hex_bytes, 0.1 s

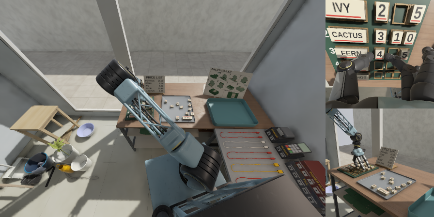R -203 856 719, 3 100 0, 100 -3 3, 30, tips 0 -29 176, 30 115 164, 0 24 178, -30 115 165. Camera 907, 0 78 62, 100 0 0

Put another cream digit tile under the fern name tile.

7FF8317A980280181BB998008107F88008337DA80080E7FD8008337DA
